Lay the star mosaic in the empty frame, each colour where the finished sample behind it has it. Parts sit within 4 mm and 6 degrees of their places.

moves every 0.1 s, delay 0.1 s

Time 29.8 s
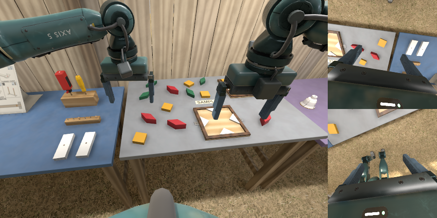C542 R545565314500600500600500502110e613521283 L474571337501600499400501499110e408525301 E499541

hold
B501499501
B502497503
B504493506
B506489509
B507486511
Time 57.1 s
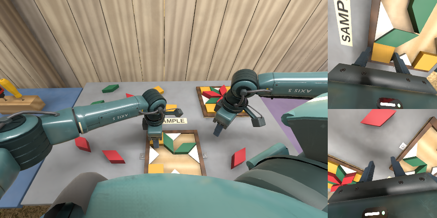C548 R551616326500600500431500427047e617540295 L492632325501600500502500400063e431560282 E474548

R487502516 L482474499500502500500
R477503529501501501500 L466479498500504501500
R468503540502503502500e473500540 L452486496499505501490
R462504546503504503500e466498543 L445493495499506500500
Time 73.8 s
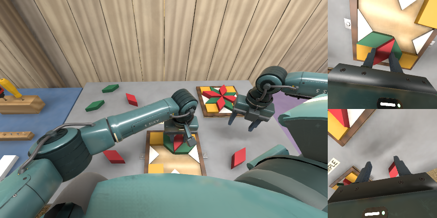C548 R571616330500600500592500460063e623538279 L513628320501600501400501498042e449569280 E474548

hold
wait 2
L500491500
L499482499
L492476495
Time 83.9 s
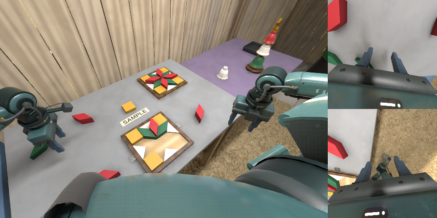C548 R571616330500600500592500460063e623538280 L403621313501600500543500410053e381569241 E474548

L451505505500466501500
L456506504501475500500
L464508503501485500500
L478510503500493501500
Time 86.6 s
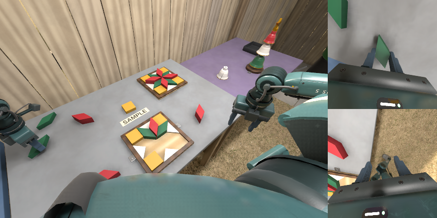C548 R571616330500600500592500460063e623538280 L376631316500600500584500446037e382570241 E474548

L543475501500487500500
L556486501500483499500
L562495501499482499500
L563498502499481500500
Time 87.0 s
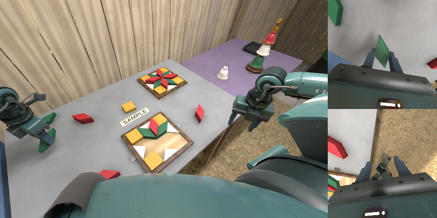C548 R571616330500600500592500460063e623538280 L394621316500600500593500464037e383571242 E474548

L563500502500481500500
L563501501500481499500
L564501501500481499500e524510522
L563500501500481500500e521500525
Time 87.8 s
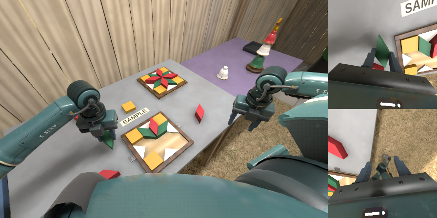C548 R571616330500600500592500460063e623538279 L450620317500600499598500520037e402576261 E474548

L563500502500481499500e540499524
L563501502500481499500e542496523
L562501502500481500500
L560501501501483500500e547496515
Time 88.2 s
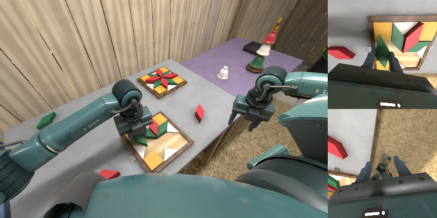C548 R571616330500600500592500460063e623538279 L479620318501600499588499547037e420576272 E474548

L551503501501488499500e538492512
L539506501500493499500e530493508
L522510501e520500502
L509512500
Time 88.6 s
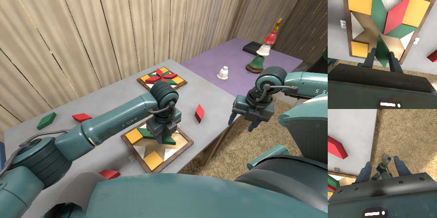C548 R571616330500600500592500460063e622538280 L501622319502600499577499563037e438573278 E474548

L502509500501500500500
L500504500
hold
L500501500
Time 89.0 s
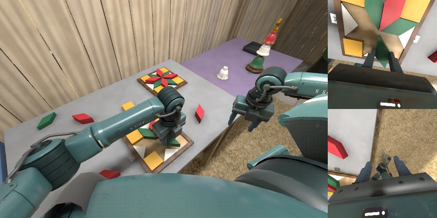C548 R571616330500600500592500460063e623538280 L504626319502600500577499564037e440575277 E474548

hold
hold
hold
L499500500
L499501501499500500500
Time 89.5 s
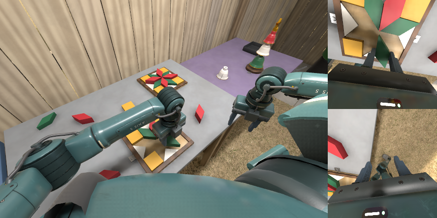C548 R571616330500600500592500460063e623538280 L504626319502600500577499564037e441575277 E474548

L498502502
L499502501
L499503501
L499505501
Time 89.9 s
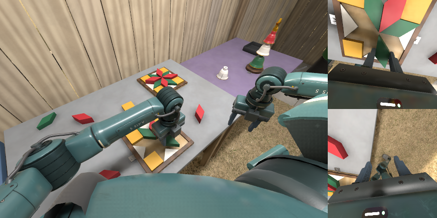C548 R571616330500600500592500460063e623538280 L503627319502600499577499564037e441575277 E474548

L500506500
L500506500
L500505500
L500505500
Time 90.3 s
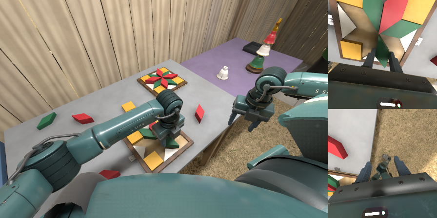C548 R571616330500600500592500460063e622538280 L503629319502600499577499564037e441576277 E474548

L500505500
L500505500
L500505500
L500505499
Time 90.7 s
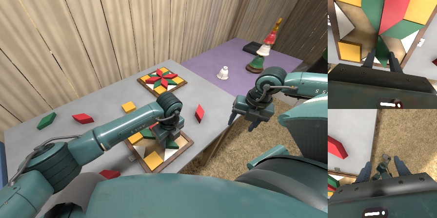C548 R571616330500600500592500460063e622538280 L503632319502600499577500564037e441577276 E474548

L500504499
L500503499
L500502500500500500510
hold
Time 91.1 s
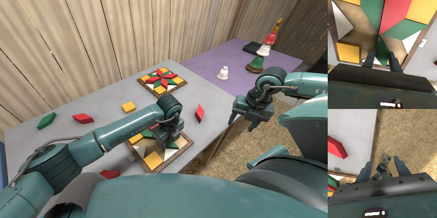C548 R571616330500600500592500460063e623538280 L503633319501600499577499564037e441577276 E474548

hold
hold
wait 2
L500492500
L499483499
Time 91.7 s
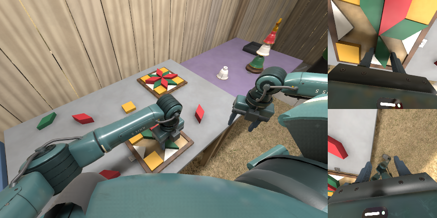C548 R571616330500600500592500460063e622538280 L503633319502600499577499564047e441577276 E474548

L498473498
L495466496
L487470488500500501500e480486505
L479480481e470489501
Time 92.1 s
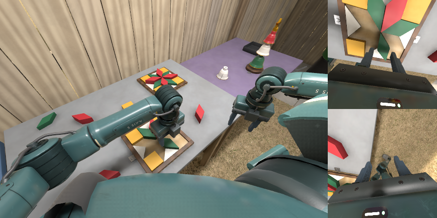C548 R571616330500600500592500460063e622538280 L502622318502600499577499564047e438574277 E474548

L475491477500500501500
L474498476
L480500482
L488501489500500500500e484497496
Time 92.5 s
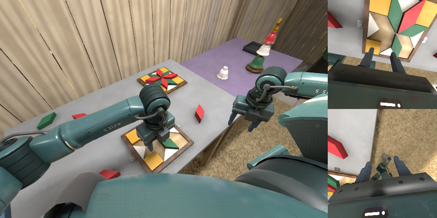C548 R571616330500600500592500460063e623538280 L492617309500600500577500564047e425572276 E474548

L495501494
L498500498
hold
hold
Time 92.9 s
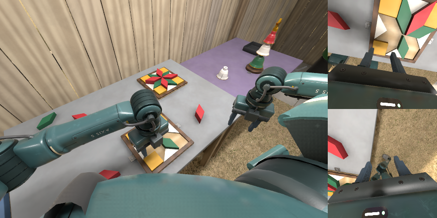C548 R571616330500600500592500460063e623538280 L488617305500600500577500564047e420571274 E474548

hold
hold
L500500500
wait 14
R491501503500500500506 L497494498
R481501507500501500500 L491489494e488490500
R467502512499503500500 L478490486e474485496
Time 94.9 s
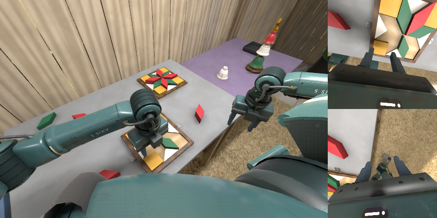C548 R570616331500600500592500460067e622538281 L488616305500600500577500564047e419571275 E474548

R454503517498505501500 L467494477e463491486
R446503519498507501500 L462499474
R443503520498508501500 L462503474
R443503521497509501500 L464507475
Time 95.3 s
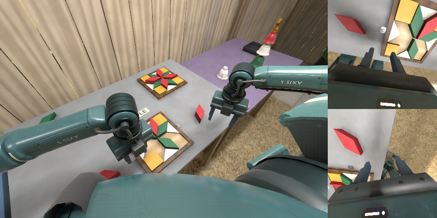C548 R551618337499600498589500454069e613541301 L475613296501600500577499564047e405567269 E474548

R442503521497509502500 L467510477
R441504521498508502500 L475508483
R441504521498508502500e453505535 L485505490
R441503522498509503500e449504531 L493502496
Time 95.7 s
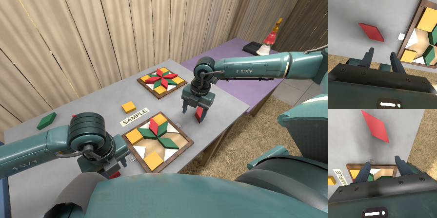C548 R525619346497600494582499442069e594544322 L461616287501600500577499564047e392568257 E474548

R441503522498509503500
R442503521499508502500 L500500500
R442503521499508502500 L500500500
R441504521498509503500
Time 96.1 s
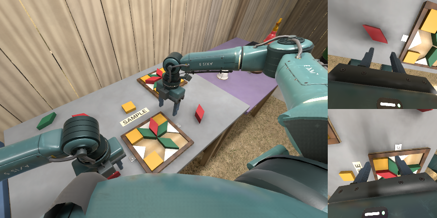C548 R498621355492599491573499432069e571547333 L459616286500600500577500564047e391568255 E474548

R441504522498509503500
R443504522499508502500
R444505521500507503500
R453508518500506502500
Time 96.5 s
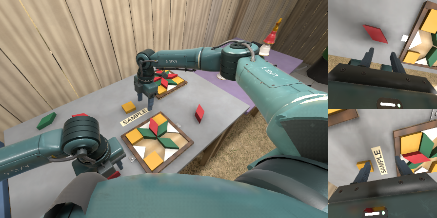C548 R472623364488599489563499422069e544551336 L459616285500600500577500564047e391568255 E474548

R464511515500504501500
R479513509
R493513504
R500509503
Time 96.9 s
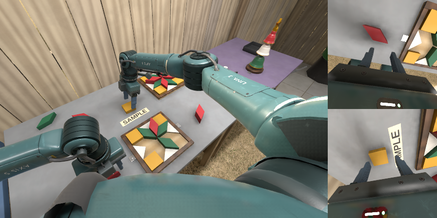C548 R455627370485598488558499419069e521555331 L459616286500600500577500564047e391568255 E474548

R500504501
R500501501
hold
hold
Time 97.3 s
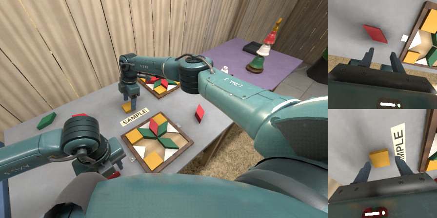C548 R455629370485598489558499419069e519557330 L459616286500600500577500564047e391568255 E474548

hold
R497505501500500501500
R493510502499499502500
R494511501
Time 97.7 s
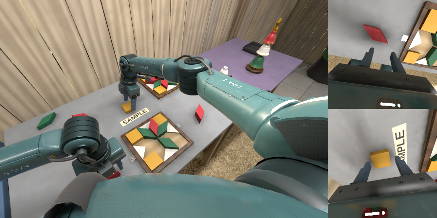C548 R454631371484598488558500419069e518557329 L459616286500600500577500564047e390568255 E474548

R498510500500500500460
R500506500501500500460
R500503500500500500460
R501501501500500500460
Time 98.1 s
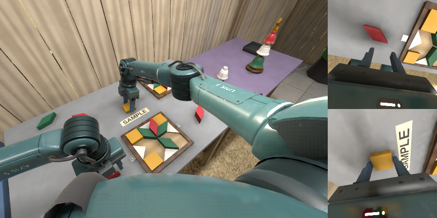C548 R453634371483598488559500419055e513560326 L459616286500600500577500564047e390568255 E474548

R500501500500500500490
R500501500500500500490
R500501500500500500490
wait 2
R501492499
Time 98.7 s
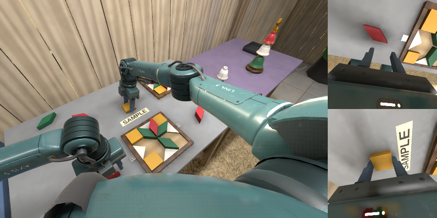C548 R453634371483598488559500419053e513560326 L459616286500600500577500564047e391568255 E474548

R502483498
R508474495
R514471489
R523475482499499500500
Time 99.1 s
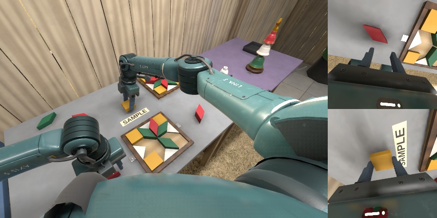C548 R455628370483598488559500419053e521556331 L459616286500600500577500564047e391568255 E474548

R532483474
R539490469499498500500
R544495466
R546499464499498499500e557491497
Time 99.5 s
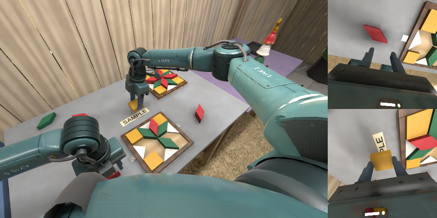C548 R468619360483598488560501420053e545551336 L459616286500600500577500564047e391568255 E474548

R548501462
R547501462499498499500
R547501463500498500500
R548501463
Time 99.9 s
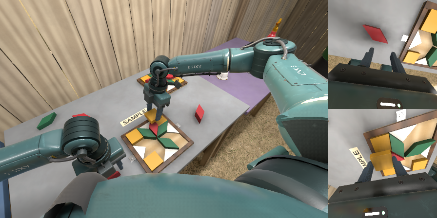C548 R489619344484598488562501422053e569548334 L459617286500600500577500564047e391568255 E474548

R546502464499498499500
R542503467499498499500
R534506473
R525509480
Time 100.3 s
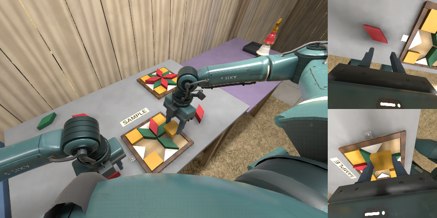C548 R509620329484598488564501423053e590547324 L459617286500600500577500564047e391568255 E474548

R513511490
R504510497
R501507500
R500503500
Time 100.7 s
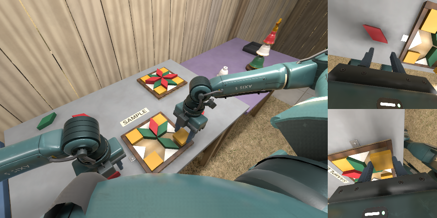C548 R516624323485598488564500423053e596547320 L459617286500600500577500564047e391568255 E474548

R500501500
hold
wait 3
R499501501
R497502501
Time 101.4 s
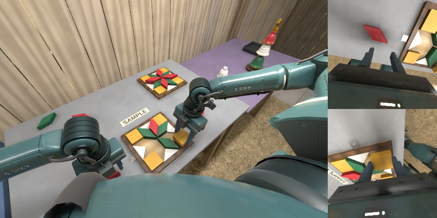C548 R516625323485598488564500423053e596548320 L459617286500600500577500564047e391568255 E474548

R496503501
R497503502501499500500
R497503501
R498504500500500500500
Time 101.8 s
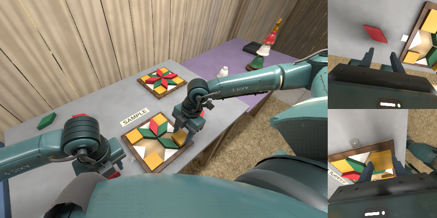C548 R514626324485598488565501424053e594548321 L459617286500600500577500564047e391568255 E474548

R500505500e498498502
R500505500
R500505500
R500505500
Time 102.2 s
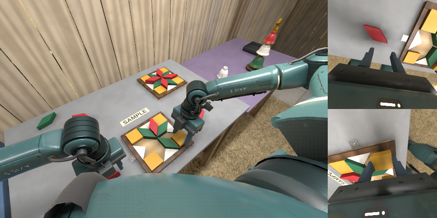C548 R514628324485598488565501424053e593548322 L459617286500600500577500564047e391568255 E474548

R499505500
R499505500
R500506500
R501506499
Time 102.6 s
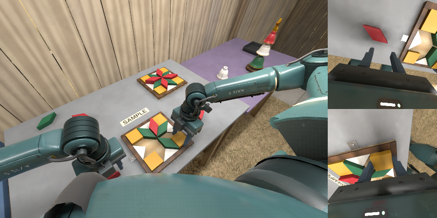C548 R514630324485598488565501424053e592549322 L459617286500600500577500564047e391568255 E474548

R501505499
hold
R500501500500500500510
hold
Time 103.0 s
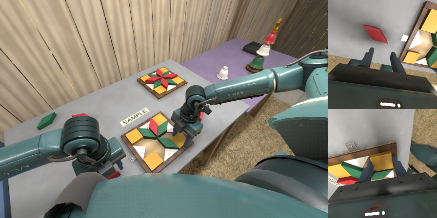C548 R514632323485598488565501424053e592550322 L459617286500600500577500564047e391568255 E474548

hold
hold
hold
hold
R500491500
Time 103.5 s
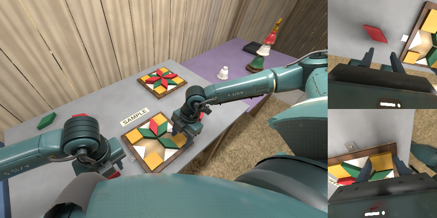C548 R514632323485598488565501424063e592550322 L459617286500600500577500564047e391568255 E474548

R500480500501500499500
R501470501505500493500
R502465502509500488500
R499473501508500490500
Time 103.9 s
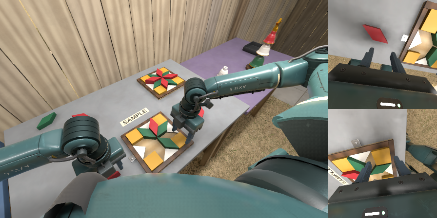C548 R514622324492599493565500424063e592547323 L459617286500600500577500564047e390568255 E474548

R496485500505500494500
R497494500503500497500
hold
hold
